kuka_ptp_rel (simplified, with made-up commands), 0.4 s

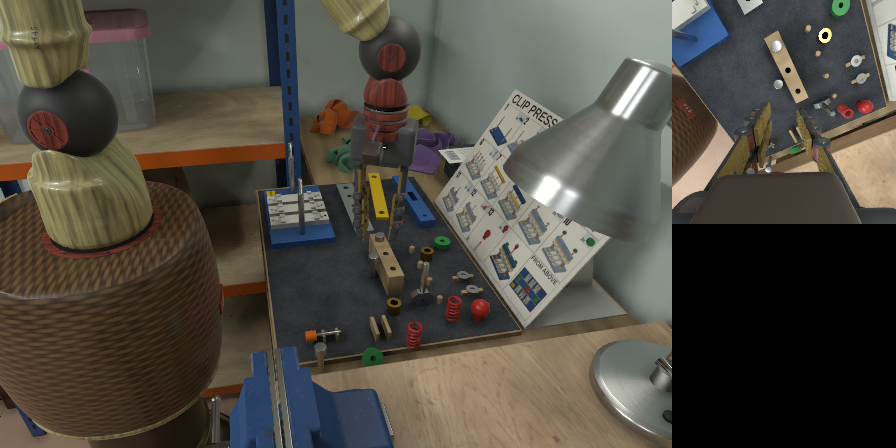R joints 10 2 31 109 1 39 -78, 479 -76 115, 0 1 -100, 92 -38 -1, 38. Torso joints 249. Camera 309 -720 551, 13 83 -55, 99 -15 0

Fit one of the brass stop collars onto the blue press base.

PTP_REL {A1 4.77, A2 7.65, A3 2.93, A4 -4.71, A5 0.29, A6 -6.11, A7 -1.08}
